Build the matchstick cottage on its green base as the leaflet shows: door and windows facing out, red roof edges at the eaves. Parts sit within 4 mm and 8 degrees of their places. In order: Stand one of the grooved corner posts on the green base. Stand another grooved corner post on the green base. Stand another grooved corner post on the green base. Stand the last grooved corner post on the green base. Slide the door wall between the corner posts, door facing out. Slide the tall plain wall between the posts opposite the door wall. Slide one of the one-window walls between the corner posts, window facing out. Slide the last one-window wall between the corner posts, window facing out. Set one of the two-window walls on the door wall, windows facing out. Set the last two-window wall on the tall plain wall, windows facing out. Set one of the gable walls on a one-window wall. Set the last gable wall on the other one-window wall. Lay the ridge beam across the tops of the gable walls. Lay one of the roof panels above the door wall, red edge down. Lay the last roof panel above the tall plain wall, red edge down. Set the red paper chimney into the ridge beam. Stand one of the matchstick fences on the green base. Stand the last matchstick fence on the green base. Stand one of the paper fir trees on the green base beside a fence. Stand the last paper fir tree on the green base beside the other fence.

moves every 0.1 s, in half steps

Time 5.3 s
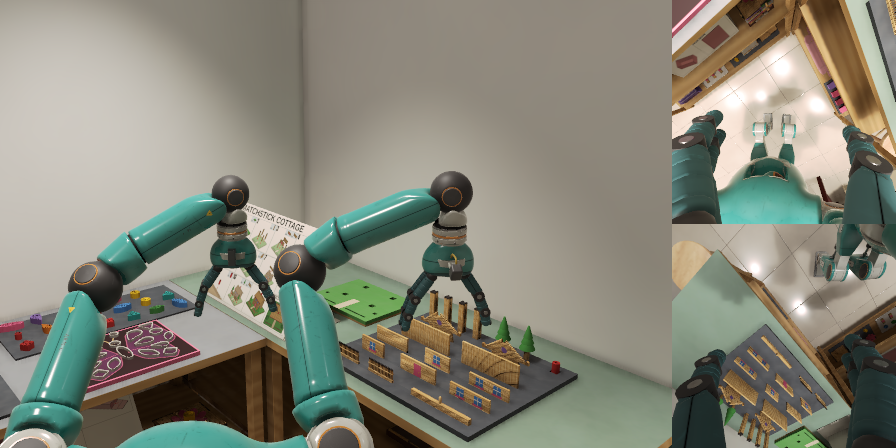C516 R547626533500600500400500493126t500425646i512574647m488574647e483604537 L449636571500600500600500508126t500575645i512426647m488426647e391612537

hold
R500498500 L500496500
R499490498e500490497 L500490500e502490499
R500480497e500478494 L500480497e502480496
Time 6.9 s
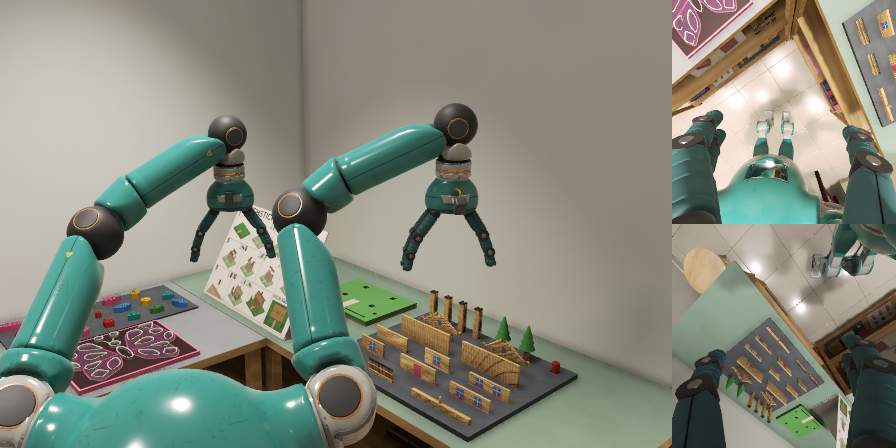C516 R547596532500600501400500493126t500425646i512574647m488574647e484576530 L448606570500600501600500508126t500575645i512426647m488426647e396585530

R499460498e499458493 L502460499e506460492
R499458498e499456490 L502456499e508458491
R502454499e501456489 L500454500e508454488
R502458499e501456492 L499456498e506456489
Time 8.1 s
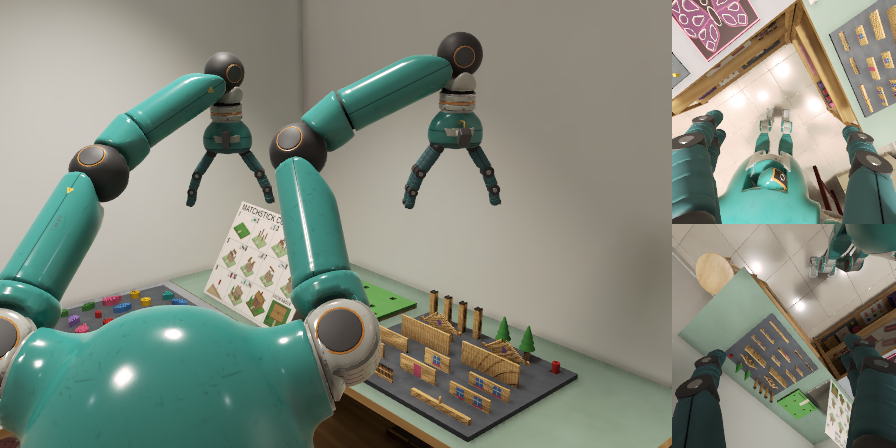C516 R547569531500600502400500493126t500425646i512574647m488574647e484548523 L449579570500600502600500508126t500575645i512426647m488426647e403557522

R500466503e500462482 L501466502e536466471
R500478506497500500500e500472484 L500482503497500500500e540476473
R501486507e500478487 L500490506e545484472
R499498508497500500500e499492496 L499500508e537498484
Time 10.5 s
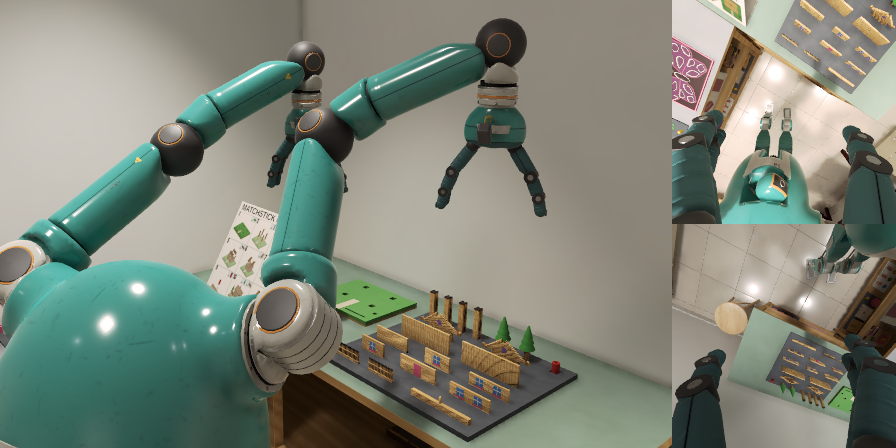C516 R558564503500600500408500540126t500425646i512574647m488574647e494542520 L488575582500600500592500461126t500575645i512426647m488426647e429552547

B530523420
B531524417
B531524415
B531524415
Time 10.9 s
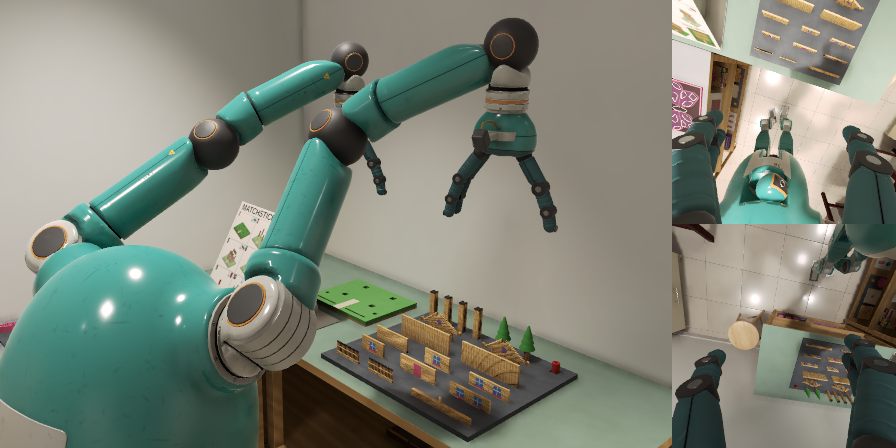C516 R557564487500600500421500562126t500425646i512574647m488574647e500542519 L508575581500600500580500439126t500575645i512426647m488426647e443552560

B532524414
B532524414
B532524414
B532524415
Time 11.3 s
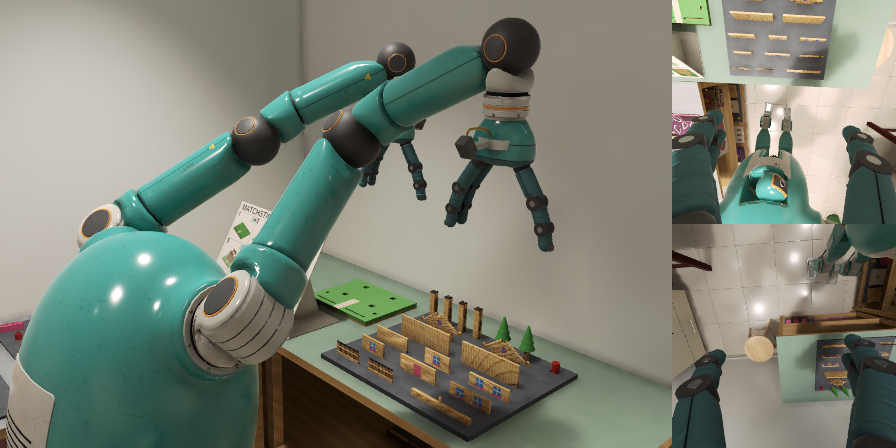C516 R553564472500600500437500578126t500425646i512574647m488574647e505542516 L527575575500600500564500423126t500575645i512426647m488426647e461552571

B531524417
B530523419
B529523421
B528522424
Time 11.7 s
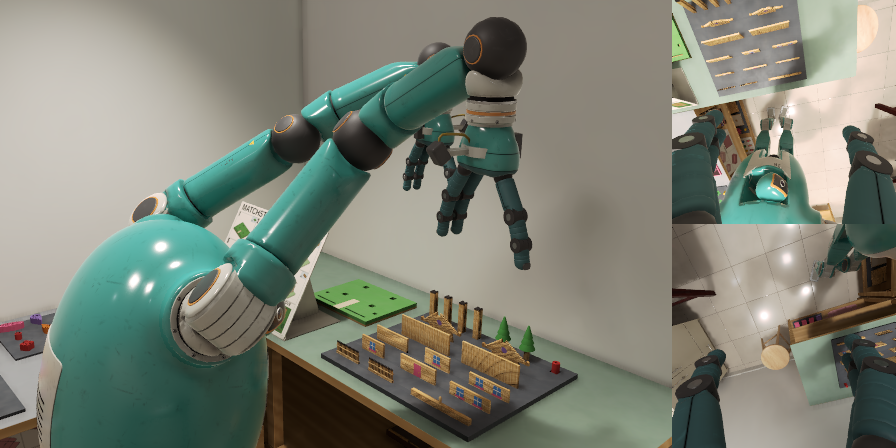C516 R545564458500600500458500591126t500425646i512574647m488574647e509542512 L545575564500600500543500410126t500575645i512426647m488426647e480552576

B526521428
B525519432
B523518436
B522517441
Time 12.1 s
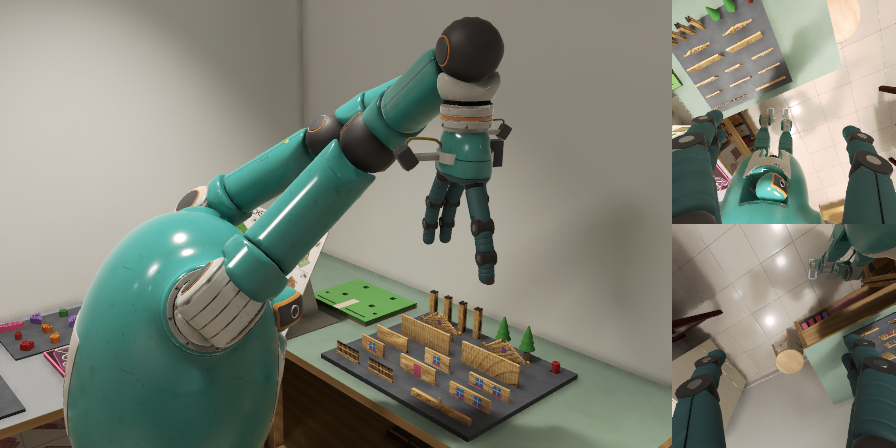C516 R535564447500600500479500598126t500425646i512574647m488574647e512542508 L558575550500600500522500402126t500575645i512426647m488426647e496552576

B520516446
B517514452
B515513457
B513511464
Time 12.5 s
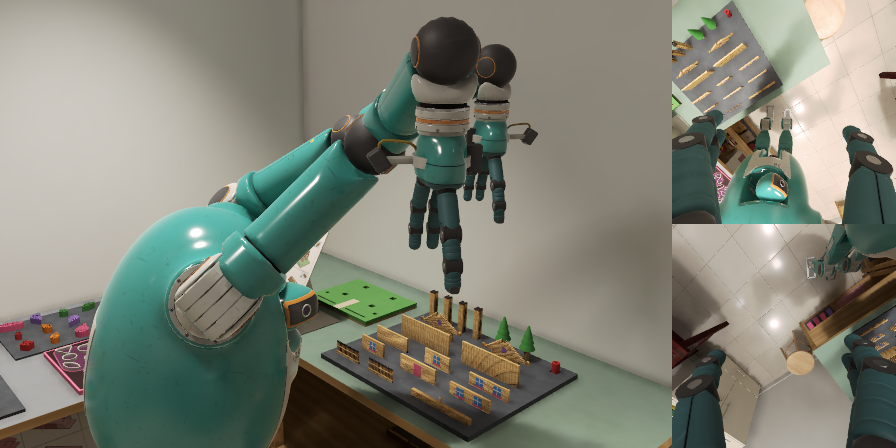C516 R527564441500600500493500600126t500425646i512574647m488574647e513542505 L565575540500600500508500400126t500575645i512426647m488426647e508552575

B511509470
B508507476
B506505483
B504503490
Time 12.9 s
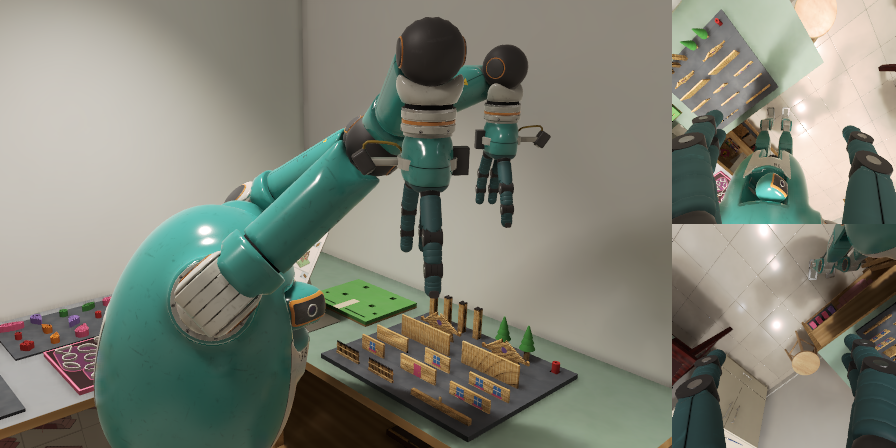C516 R524564439500600500500500600126t500425646i512574647m488574647e514542503 L568575535500600500501500400126t500575645i512426647m488426647e514552573

hold
hold
hold
hold
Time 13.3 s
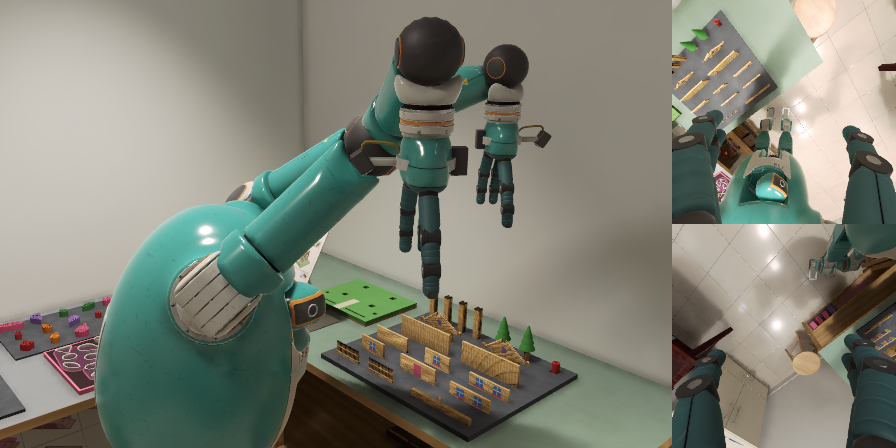C516 R523564439500600500500500600126t500425646i512574647m488574647e514542503 L568574535500600500501500400126t500575645i512426647m488426647e514551573

hold
hold
E507502
E526506
E554513
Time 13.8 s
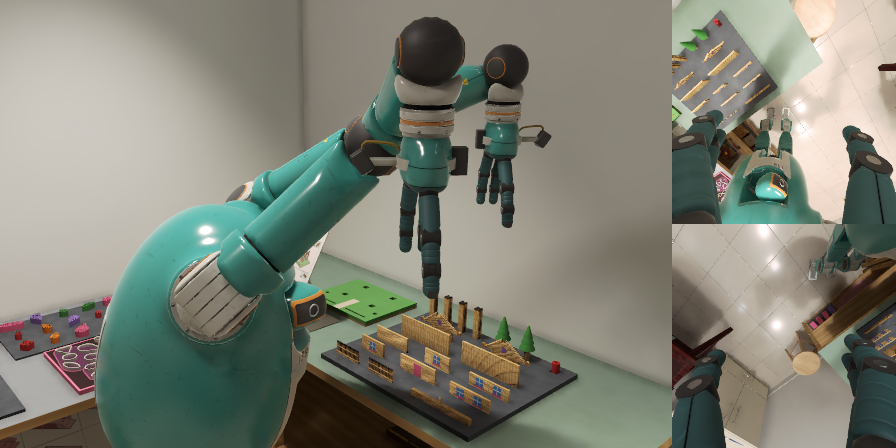C516 R523564439500600500500500600126t500425646i512574647m488574647e514542503 L568574535500600500501500400126t500575645i512426647m488426647e514551573

E586520
E615527
E639533
E655537
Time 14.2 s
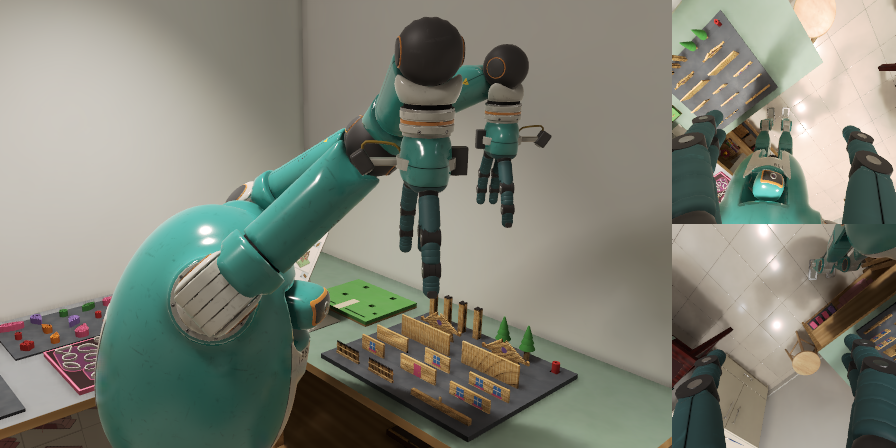C516 R524564439500600500500500600126t500425646i512574647m488574647e514542503 L568574535500600500501500400126t500575645i512426647m488426647e514551573

E662539
E662539
E653536
E636532
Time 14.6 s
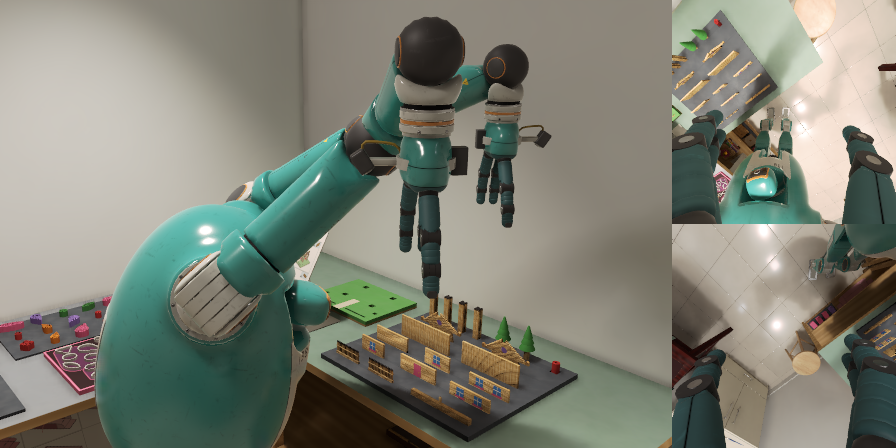C516 R524564439500600500500500600126t500425646i512574647m488574647e514542503 L568574535500600500501500400126t500575645i512426647m488426647e514551573

E611526
E581519
E548512
hold
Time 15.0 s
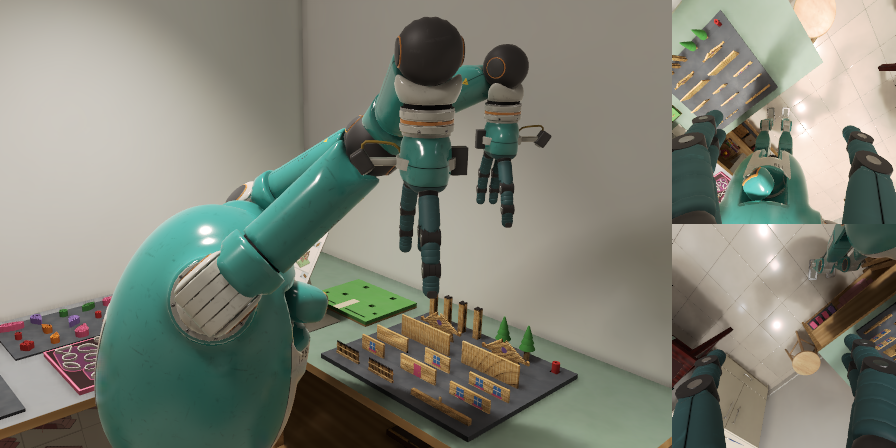C516 R523564439500600500500500600126t500425646i512574647m488574647e514542503 L568574535500600500501500400126t500575645i512426647m488426647e514551573

hold
hold
hold
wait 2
L502508514t500496500i500504500m500504500
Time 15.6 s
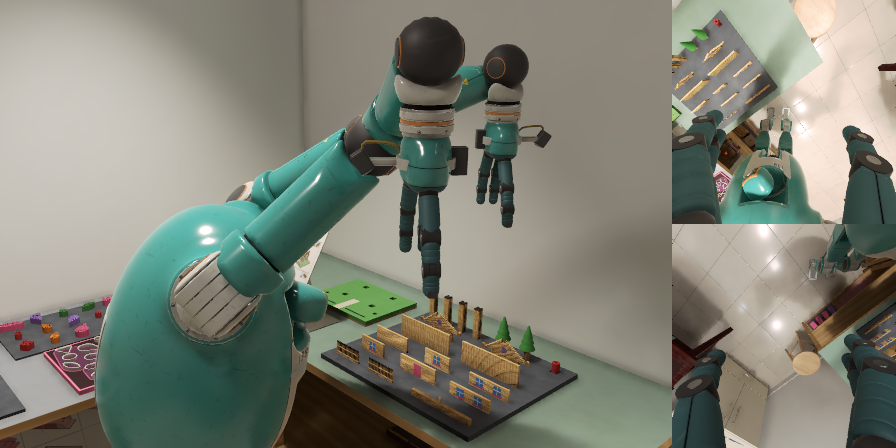C516 R524564439500600500500500600126t500425646i512574647m488574647e514542503 L568574535500600500501500400126t500575645i512426647m488426647e514551573

L506520530500496500500t500488500i500512500m500512500
L511534553500488500500t500488500i500512500m500512500
L515544568500478500500t500490500i500511500m500511500
L516554584500460500500t500493500i500511500m500511500
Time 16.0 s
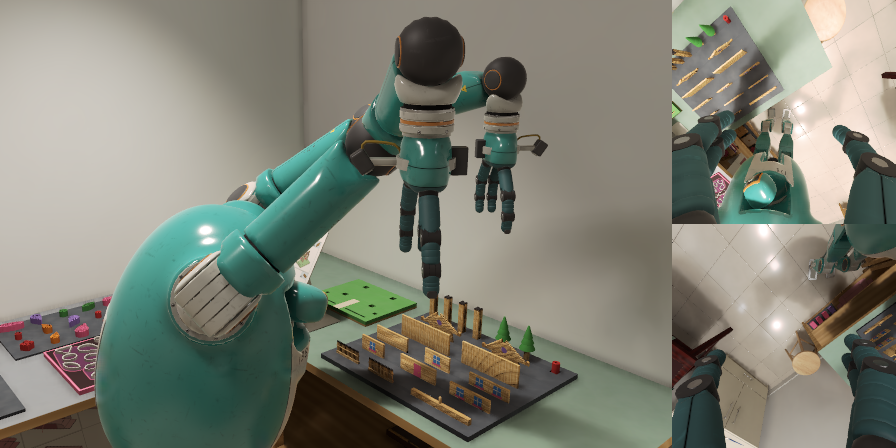C516 R524564439500600500500500600126t500425646i512574647m488574647e514542503 L570580543500600500507500400109t500564646i512438647m488438647e519548593

L517562594500442500500t500494500i500511500m500511500
L519566601500430500500t500495500i500511500m500511500
L519568601500426500500t500494500i500511500m500511500
L519568601500424500500t500493500i500511500m500511500e489506585
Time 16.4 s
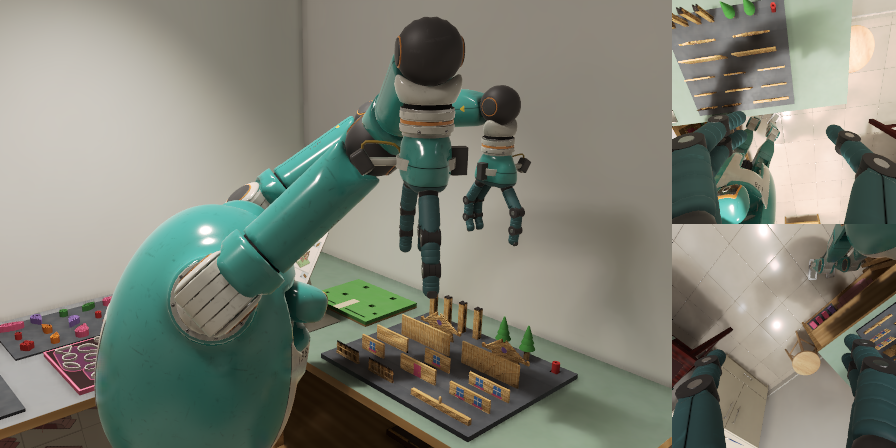C516 R524564439500600500500500600126t500425646i512574647m488574647e514542503 L574595566500600500555500417086t500556646i512452647m488452647e520550616

L520568602500422500500t500492500i500511500m500511500
L519568604500420500500t500491500i500512500m500512500
L519568604500422500500t500491500i500512500m500512500
L520566602500422500500t500491500i500512500m500512500
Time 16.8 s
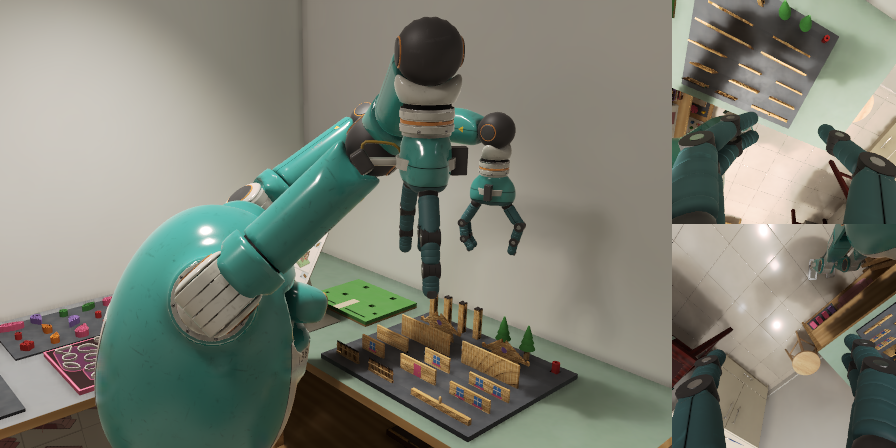C516 R523564439500600500500500600126t500425646i512574647m488574647e514542503 L578610588500600500592500460063t500546646i512466647m488466647e517553632

L520568602500422500500t500491500i500506500m500506500
L520568602500422500500t500489500i500506500m500506500
L520568602500422500500t500488500
L520568602500424500500t500498499i500502499m500502499e492520532
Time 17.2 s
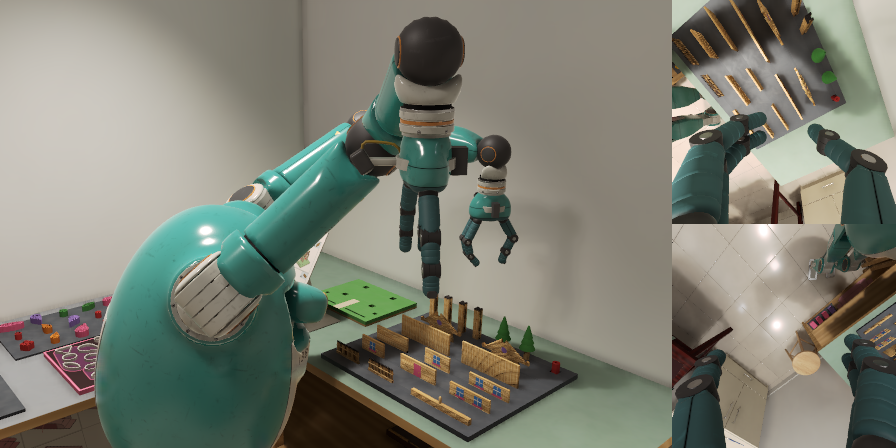C516 R523564439500600500500500600126t500425646i512574647m488574647e514542503 L582624610500600500598500517042t500533646i512474647m488474647e516558643

L520568602500424500500t500491498i500508498m500508498e494522528
L520566602501422499500t500495500i500501500m500501500e499532528
L519568601501424499500t500492498i500504499m500504499e505538526
L520568600500428500500t500486496i500508498m500508498e507540519
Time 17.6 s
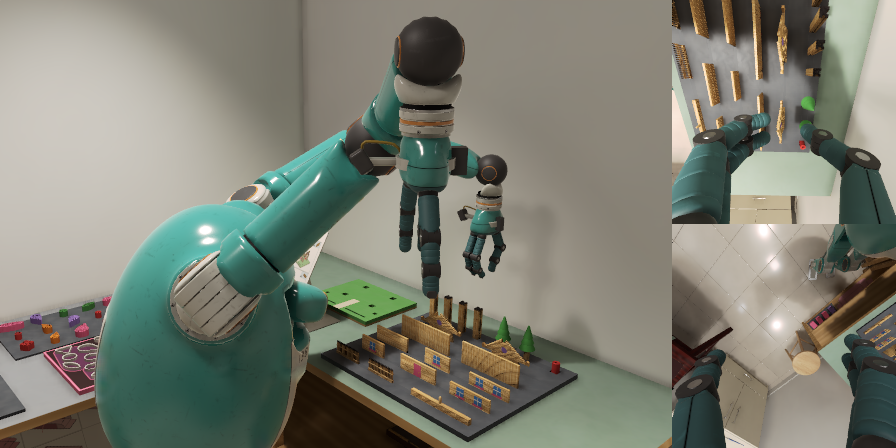C516 R523564439500600500500500600126t500425646i512574647m488574647e514542503 L587639632500600500574500568032t500526645i512477646m488477646e515565648

L519568595500438500500t500500501i500498500m500498500
L516564581501454499500t500504502i500495501m500495501
L511564564501470499500
L508554537500486500500
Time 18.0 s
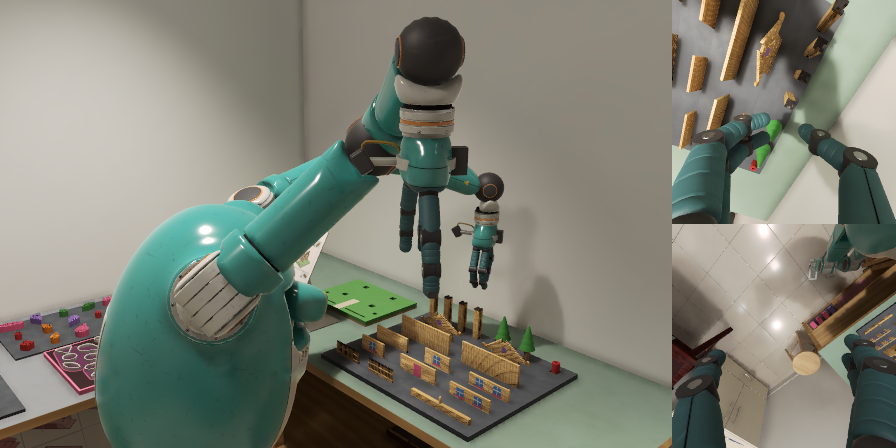C516 R524564439500600500500500600126t500425646i512574647m488574647e514542503 L590653649500600500545500589032t500525645i512476646m488476646e518574651

L505540517t500501500
L501520504
L499506501501500499500
L500500500
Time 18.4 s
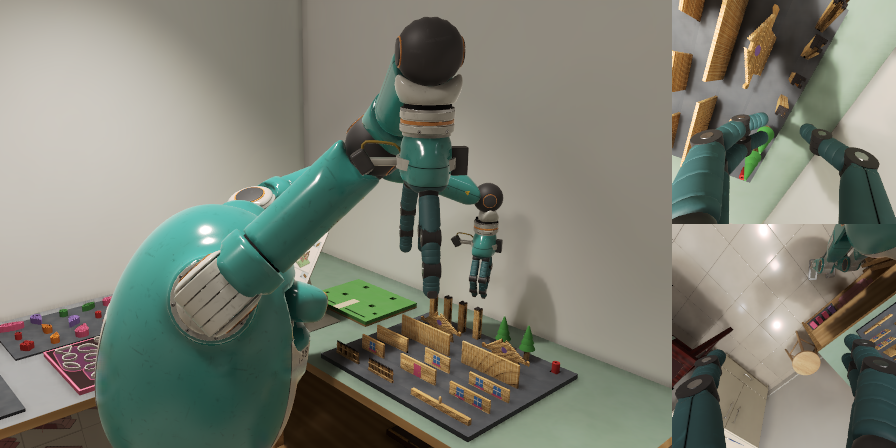C516 R524564439500600500500500600126t500425646i512574647m488574647e514542503 L590659652500600500543500590034t500526646i512475646m488475646e519578651

hold
L501504499t500496500i500504500m500504500
L500518497t500495500
L500536497t500495500i500504500m500504500
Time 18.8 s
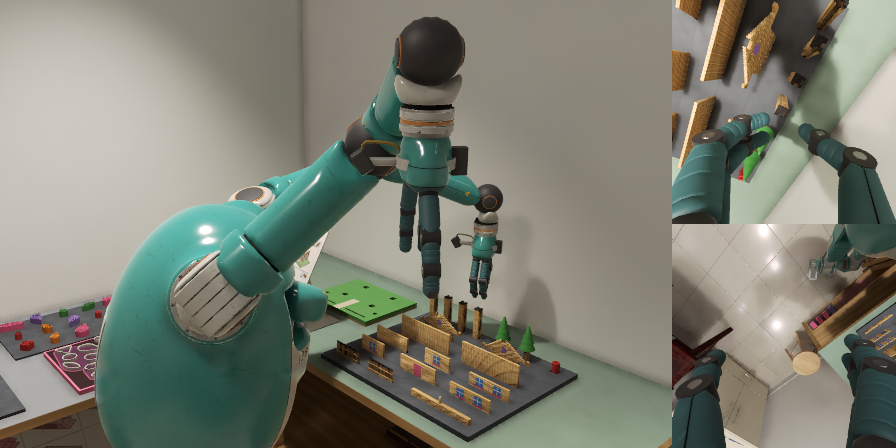C516 R524564439500600500500500600126t500425646i512574647m488574647e514542503 L590660651500600500543500590029t500523645i512477646m488477646e519579651

L499552496t500495500i500504500m500504500
L499556496497500500500t500495500i500504500m500504500
L500550497t500495500i500504500m500504500
L500538500t500495500i500504500m500504500
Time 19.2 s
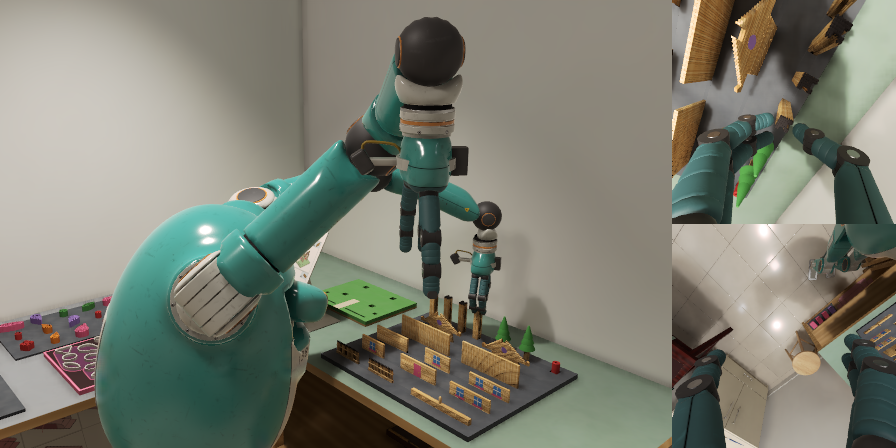C516 R524564439500600500500500600126t500425646i512574647m488574647e514542503 L590671651500600499543501590019t500518645i512482646m488482646e521585651

L500522500t500495500i500504500m500504500
Lt500495500i500504500m500504500
Lt500495500i500504500m500504500
Lt500500499i500499500m500504500
